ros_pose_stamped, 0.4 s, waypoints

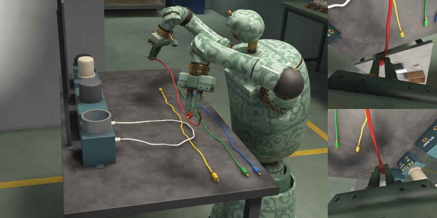R 497 -255 213, 32 -27 -91, 76 64 8, 14. L 498 347 213, 22 34 -91, -77 64 5, 14. Base. Camera 873 1456 754, -23 -88 -41, -97 23 3
right_pose: {position: {x: 0.4970, y: -0.2551, z: 0.2130}, orientation: {x: 0.420, y: 0.883, z: -0.053, w: 0.204}}
right_gripper: {position: 0.0144}
left_pose: {position: {x: 0.4978, y: 0.3467, z: 0.2131}, orientation: {x: -0.412, y: 0.887, z: 0.110, w: 0.177}}
left_gripper: {position: 0.0144}
base: {forward: 0.0000, left: 0.0000, turn_left: 0.000}

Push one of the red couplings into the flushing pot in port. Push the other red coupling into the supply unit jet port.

right_pose: {position: {x: 0.5677, y: -0.1763, z: 0.2010}, orientation: {x: 0.224, y: 0.950, z: 0.028, w: 0.217}}
right_gripper: {position: 0.0000}
left_pose: {position: {x: 0.5677, y: 0.2996, z: 0.2014}, orientation: {x: -0.206, y: 0.956, z: 0.076, w: 0.195}}
left_gripper: {position: 0.0004}
base: {forward: 0.0001, left: 0.0000, turn_left: 0.000}
